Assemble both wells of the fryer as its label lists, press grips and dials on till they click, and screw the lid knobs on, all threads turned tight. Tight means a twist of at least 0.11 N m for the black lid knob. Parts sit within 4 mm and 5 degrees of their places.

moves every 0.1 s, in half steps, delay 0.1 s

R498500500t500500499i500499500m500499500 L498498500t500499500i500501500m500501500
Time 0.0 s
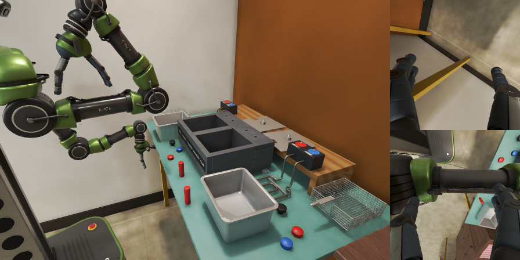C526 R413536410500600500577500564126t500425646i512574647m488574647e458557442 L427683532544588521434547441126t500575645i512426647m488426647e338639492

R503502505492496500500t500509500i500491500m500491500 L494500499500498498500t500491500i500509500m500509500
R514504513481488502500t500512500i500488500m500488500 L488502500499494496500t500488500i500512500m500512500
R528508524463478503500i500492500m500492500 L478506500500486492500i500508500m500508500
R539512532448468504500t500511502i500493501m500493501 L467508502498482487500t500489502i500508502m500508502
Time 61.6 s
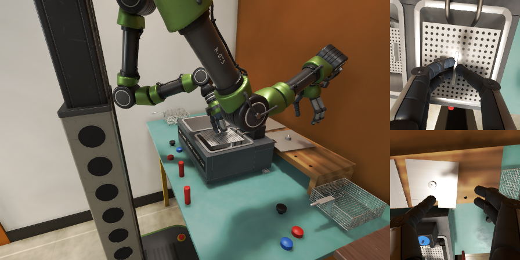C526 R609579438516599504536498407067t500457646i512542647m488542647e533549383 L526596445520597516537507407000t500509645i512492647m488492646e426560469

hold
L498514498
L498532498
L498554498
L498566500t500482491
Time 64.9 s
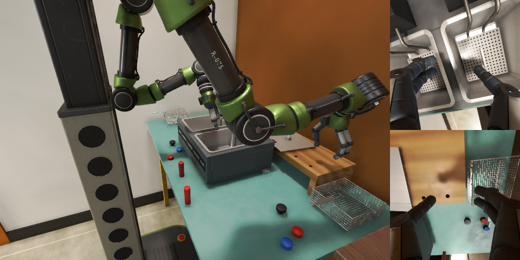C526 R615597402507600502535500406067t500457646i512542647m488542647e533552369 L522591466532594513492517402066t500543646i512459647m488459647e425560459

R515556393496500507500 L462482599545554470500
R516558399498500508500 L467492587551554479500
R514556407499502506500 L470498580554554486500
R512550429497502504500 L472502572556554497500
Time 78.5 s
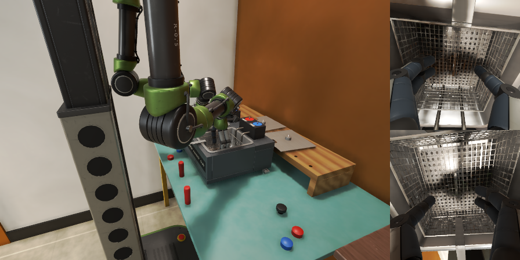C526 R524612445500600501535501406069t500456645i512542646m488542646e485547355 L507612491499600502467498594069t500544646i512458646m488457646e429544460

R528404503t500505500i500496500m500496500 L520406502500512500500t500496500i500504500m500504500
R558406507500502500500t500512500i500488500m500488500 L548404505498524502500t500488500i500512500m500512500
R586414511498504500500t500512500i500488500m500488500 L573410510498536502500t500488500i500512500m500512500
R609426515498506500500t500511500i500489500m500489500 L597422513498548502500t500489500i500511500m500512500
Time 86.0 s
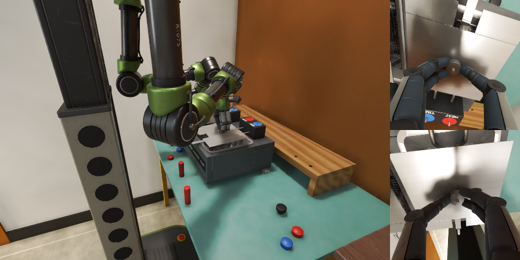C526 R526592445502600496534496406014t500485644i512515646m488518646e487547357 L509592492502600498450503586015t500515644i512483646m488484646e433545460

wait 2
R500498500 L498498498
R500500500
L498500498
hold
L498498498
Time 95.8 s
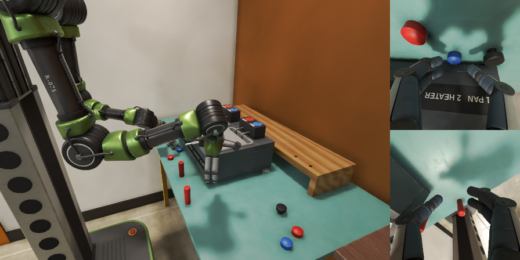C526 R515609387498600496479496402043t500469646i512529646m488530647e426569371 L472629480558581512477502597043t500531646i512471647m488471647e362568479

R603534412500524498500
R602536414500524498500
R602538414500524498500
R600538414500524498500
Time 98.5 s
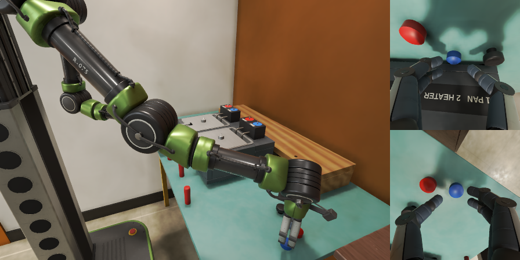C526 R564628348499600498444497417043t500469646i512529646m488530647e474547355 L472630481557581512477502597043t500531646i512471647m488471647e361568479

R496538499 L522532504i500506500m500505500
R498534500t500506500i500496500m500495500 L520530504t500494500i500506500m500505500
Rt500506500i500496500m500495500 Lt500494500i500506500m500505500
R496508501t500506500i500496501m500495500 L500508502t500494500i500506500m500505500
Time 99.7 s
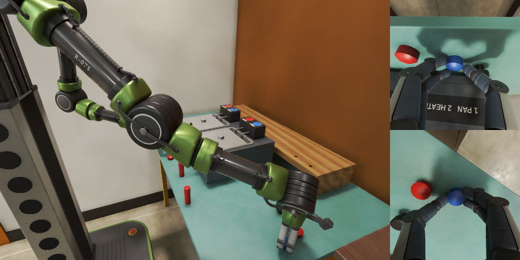C526 R563636347499600498444497417022t500481645i512520647m488521647e478544354 L464635483558580512476502597023t500522646i512478647m488486647e355567480

Rt500512496 Lt500510499i500492499m500481499
Ri500490497 Lt500511499i500490499m500479498
Lt500506500i500490500m500490500
Lt500501500i500492500m500498500
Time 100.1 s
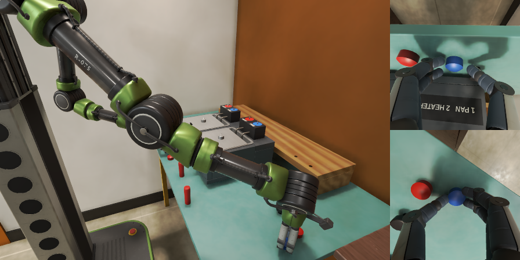C526 R563636347499600498444497417022t500481645i512520647m488521647e478544354 L462635483558580513476502597043t500531645i512473646m488469646e353566481

Li500494501
Li500495501m500502500
hold
Li500498501
hold
Li500499501
hold
Li500499501
Li500500501
L498498502
L492486498497498504500i500500501
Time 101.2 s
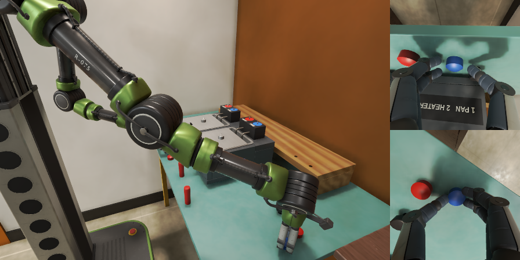C526 R563636347499600498444497417022t500481645i512520647m488521647e478544354 L462635483558581512476502597044t500531645i512469647m488470646e353566481

L486474497496496509500i500501500
L488466498492490521500
L494466501487482534500i500502499
L504466501483476546500
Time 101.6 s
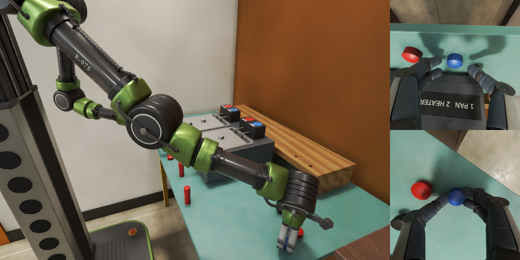C526 R563635347499600498444497417022t500481645i512520647m488521647e478544354 L460632482553584512474503597044t500531645i512469647m488470646e353566481

L508470500480474551500
L508486500483478544500
L508502500488484532500
hold
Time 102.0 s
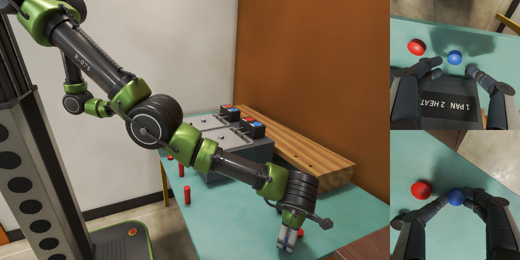C526 R563636347499600498444497417022t500481645i512520647m488521647e478544354 L461627482531595509461504592043t500531645i512470646m488470646e367569476

L500506502498496508500
hold
hold
hold
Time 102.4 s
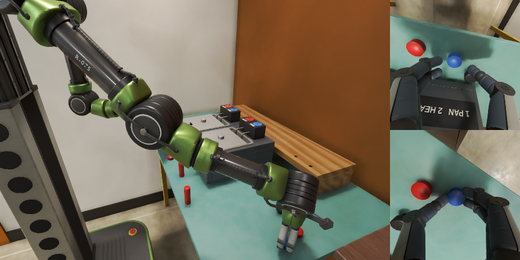C526 R563636347499600498444497417022t500481645i512520647m488521647e478544354 L461629482520598507456503590043t500531645i512470646m488470646e372569475

L504516503
L507532505t500496500i500504500m500504500
L507540505t500495500i500505500m500505500
L507536505t500495500
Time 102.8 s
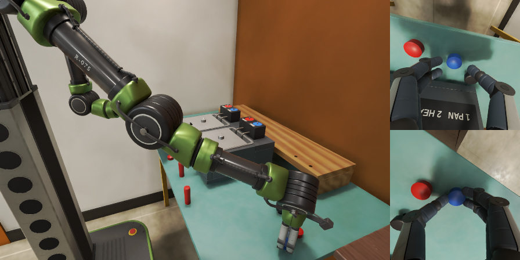C526 R563636347499600498444497417022t500481645i512520647m488521647e478544354 L462630483519598507456502590043t500531645i512470646m488470646e373569475

L504522503t500495500i500505500m500505500
Lt500495500i500505500m500505500
Lt500495500m500505500
Lt500495500i500505500m500505500
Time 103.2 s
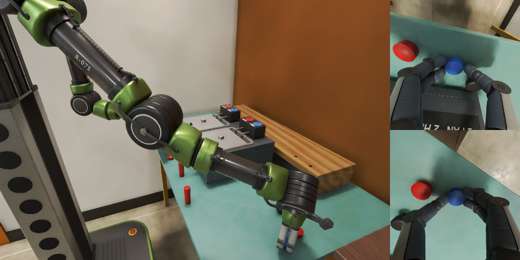C526 R563636347499600498444497417022t500481645i512520647m488521647e478544354 L463636483520598507456502590029t500524645i512477646m488477646e375570475

Lt500498500i500505500m500505500
L498500502500502500500t500497499i500502499m500502499
Lt500490497i500506498m500506498
Lt500484493i500510496m500510496
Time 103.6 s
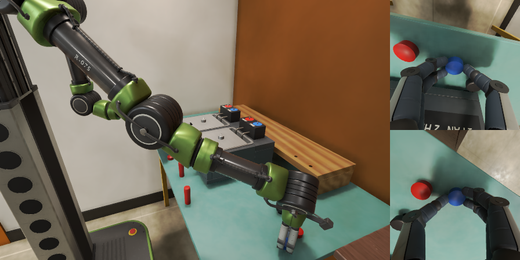C526 R563636347499600498444497417022t500481645i512520647m488521647e478544354 L463636483520598507456502590025t500522646i512479647m488480647e375570475

R498494502 L496496499t500483493i500512496m500512496
R498478508 L495476493500502500500i500514495m500514495
R498458520 L493450484500506500500
R499438545 L494420468500516500500
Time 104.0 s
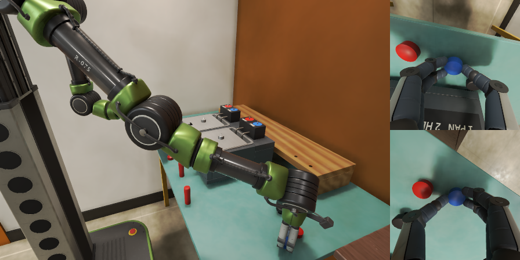C526 R563635348498600498444497417022t500481645i512520647m488521647e477545355 L463635483520598507457502590022t500519644i512479646m488480646e374570475

R501426569 L495400454498528500500
R502418592 L497386442499540494500
R502418606 L499382441500544490500
R500424616m500488497 L509382445501542486500
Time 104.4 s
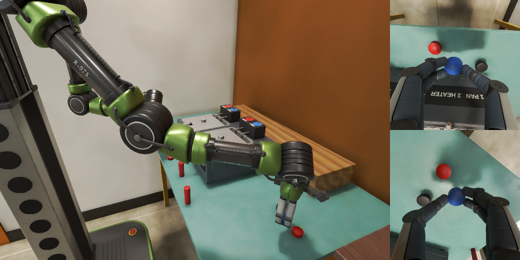C526 R564622360499600497444497417022t500481645i512520647m488521647e471550360 L462617474522597503473503596022t500519644i512479646m488480646e371569476

R499430622t500514495i500489496m500488496 L525384456501534486500
R500432624 L553398480500530492500
R500434624 L579416503500524498500
R500436624 L602438530501516506500
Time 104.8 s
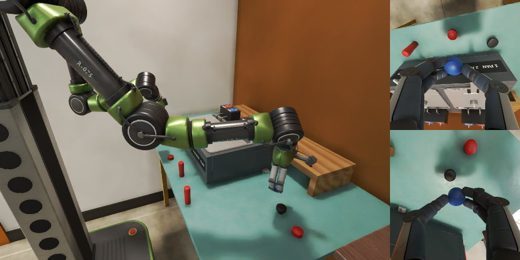C526 R564609381499600497444497417022t500481645i512520646m488521647e469553369 L468598467529596498494504600022t500519644i512479646m488480646e373569476

R502436625 L613454547502508511500
R500436624 L619464556501504515500
R500434624 L621468558501504515500
R498434624 L619470560500506510500
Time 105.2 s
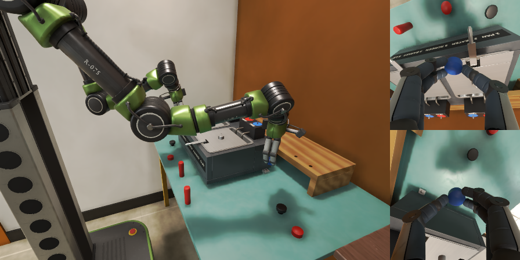C526 R565599402499600497444497417022t500481645i512520646m488521647e470552377 L488590475522598497500503600022t500519644i512479646m488480646e393568472

R498436624 L619470560501508504500
R500438626 L617470560500512500500
R499442628 L619470560500516498500
R501446631502498500500 L621472558500520498500
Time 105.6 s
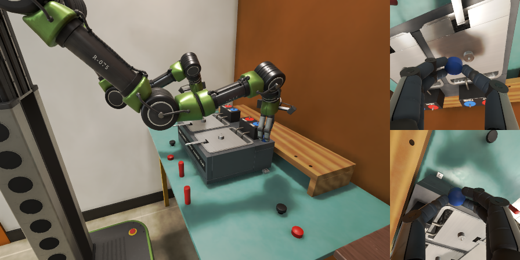C526 R566588424499600497444497417022t500481645i512520646m488521647e474548386 L509585485517598496506503600022t500519644i512479646m488480646e415561472

R499452628 L622476552500520498500
R500460616 L625478547498520498500
R499468598500500500500 L624480541498520498500
R497486567 L613482534498520498500
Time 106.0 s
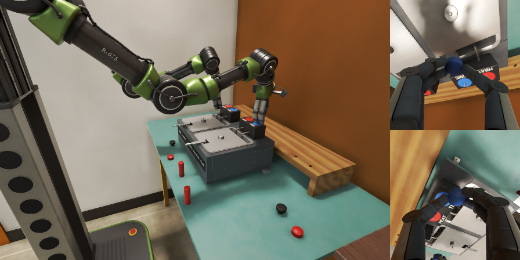C526 R566581443498600498445497417022t500481645i512520646m488521647e478541397 L528582493517598494516503599022t500519644i512479646m488480646e433551476

R497502538 L597488527501516496500
R497508516 L566500517501512496500
L539512508
hold
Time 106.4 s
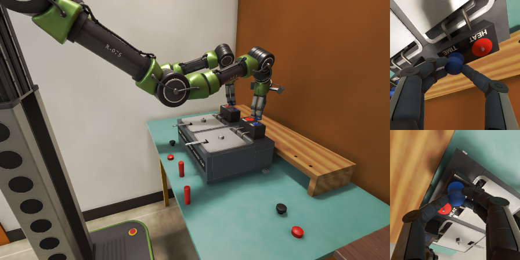C526 R566581452498600497445497417022t500481645i512520646m488521647e480537402 L547580499516598492527504596022t500519644i512479646m488480646e447538480

hold
L498502500
hold
hold
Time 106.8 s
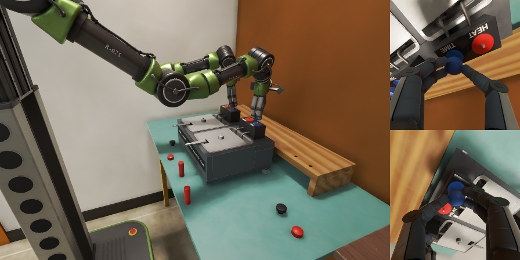C526 R566581452498600498445497417022t500481645i512520646m488521647e480537402 L548581499517598492527503596022t500519644i512479646m488480646e448537480

hold
Lt500486495m500515495
L496498497
R496498497
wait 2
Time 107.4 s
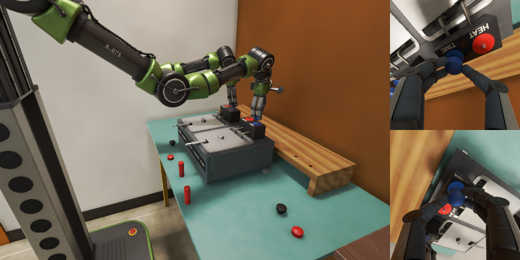C526 R566581452498600498445497417022t500481645i512520646m488521647e480537402 L549581499517598492527503596022t500519645i512480646m488480646e448537480

R498498500
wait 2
R498502500498500500500
R498506500 L498500500
R498510500 L498504500
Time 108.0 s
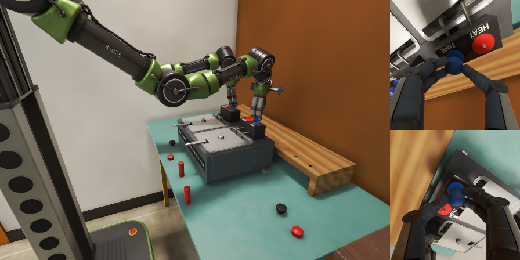C526 R566581452498600497445497417022t500481645i512520646m488521647e480537402 L549581499517598492527503596022t500519645i512480646m488480646e448537480

R498512500 L498510500
R496512499 L498512500
R496512499 L496512499
R496514499 L496514499
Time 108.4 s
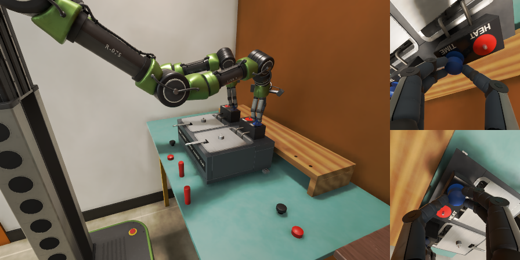C526 R567583452498600497445496417022t500481645i512520646m488521647e480537402 L549583499517598492527503596022t500519645i512480646m488480646e448537480

R498514500 L496514499
R498510500 L498510500
L498504502
hold
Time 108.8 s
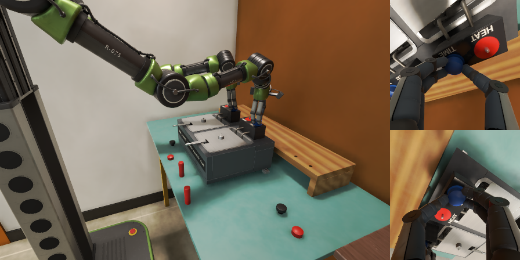C526 R567586452498600497445496417022t500481645i512520646m488521647e480537402 L549586499517598492527503596022t500519645i512480646m488480646e448537480

hold
hold
Rt500510497i500492498m500490497 Lt500489497i500511497m500511497
Rt500503499i500497499m500497499 Lt500496499i500504499m500504499
Rt500499500i500501500m500501500 Lt500501500i500499500m500499500
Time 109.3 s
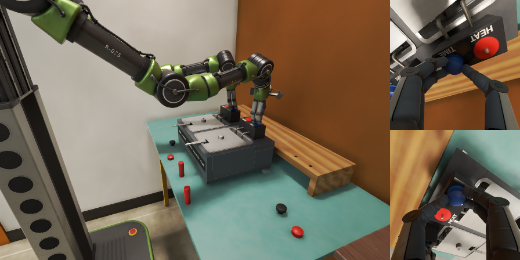C526 R566586452498600497445496417022t500481645i512520647m488521647e480537402 L549586499517598492527503596022t500520645i512480646m488480646e448537480

Rt500498500i500502500m500502500 Lt500502500i500498500m500498500
Rt500497500i500503500m500503500 Lt500503500i500497500m500497500
Rt500496500i500504500m500504500 Lt500503500i500496500m500496500
Rt500493500i500506500m500506500 Lt500506500i500494500m500494500
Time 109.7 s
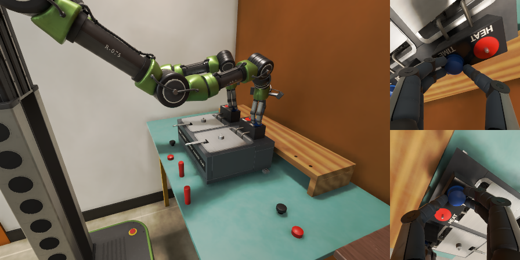C526 R567586452498600497445496417028t500478645i512523647m488524647e480537402 L549586499517598492527503596028t500523645i512477646m488478647e448537480

Ri500504500m500503500 Li500496500
Lm500497500
Lm500499500
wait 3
R496496499 L498496500
R496494499 L498494500502500502500
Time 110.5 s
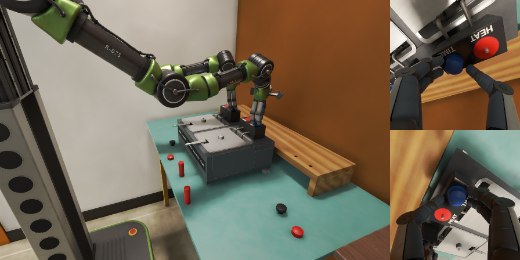C526 R567586452498600497445496417039t500472645i512528647m488528647e480537402 L549586499517598492527503596038t500528645i512473646m488472647e448537480

R496486499 L498486498503500507500
R494478497502500498500t500504500i500495500m500495500 L498476498506500511500t500496500i500504500m500504500
R494472497t500512500i500488500m500488500 L499472496509500518500t500488500i500512500m500512500
R495474495505500497500t500512500i500488500m500488500 L499472496512500523500m500512500
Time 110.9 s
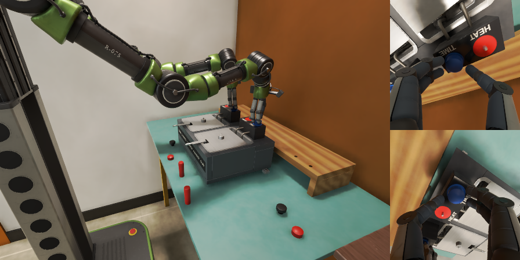C526 R566584452498600497445497417037t500472645i512527647m488527647e479537402 L549584499514599493527503596037t500528645i512473646m488473647e449535479

R496480497 L499482496510500522500t500489500i500512500m500512500
Rt500505498i500495498m500495498 L498490498509500518500t500496499i500504499m500504499
R498498500502500498500t500503500i500496500m500496500 Lt500498500i500503500m500503500
Rt500504499i500497499m500497499 L496500499t500496499i500503499m500504499
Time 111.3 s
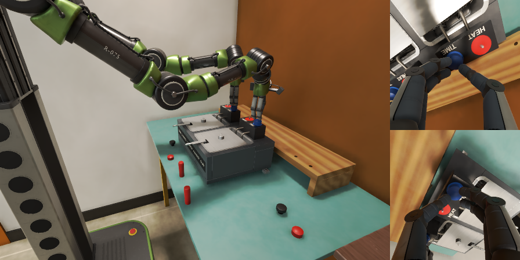C526 R566581451500600499445499417013t500485645i512515646m488515646e479539401 L549581498501600500527500596012t500515645i512486646m488486646e456526478

R496504499t500509497i500493498m500493498 L496502501t500490496i500508497m500508497
R496504499t500501500i500499500m500499500 L496504501t500499500i500501500m500502500
R496508499t500505498i500495499m500495499 L496508501t500495498i500504499m500505499
R498512500t500498501i500501501m500501501 L496512499t500502501i500499501m500499501
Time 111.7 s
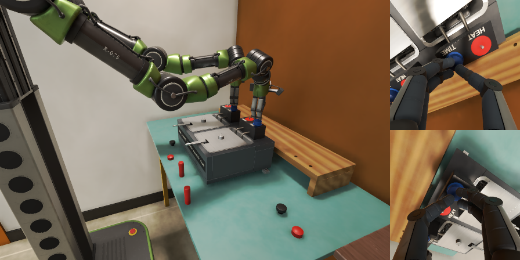C526 R566582451500600500445500417003t500490644i512511645m488511645e478539400 L549582498500600500527500596002t500510643i512490645m488491645e457525478

R498516500t500505498i500496498m500496498 L496514499t500503502i500498501m500497501
R498518500t500496502i500503501m500503501 L496518501i500497502
R498522502t500496502i500504502m500503502 L496524501t500505503i500497502m500495502
R498528500m500504502 L498528502500500502500t500506503m500498501
